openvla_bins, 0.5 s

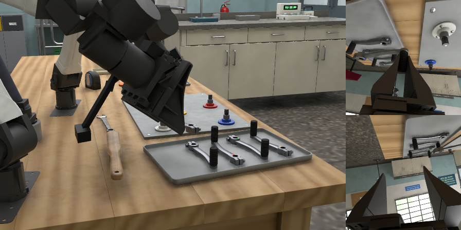R -11 13 688, 68 46 57, -51 -25 82, 75. L -16 -18 963, 51 83 22, 6 -29 96, 16. Camera 349, -1 -96 -29

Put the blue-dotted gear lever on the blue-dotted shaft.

128 128 128 128 128 128 255 150 97 213 129 107 122 20
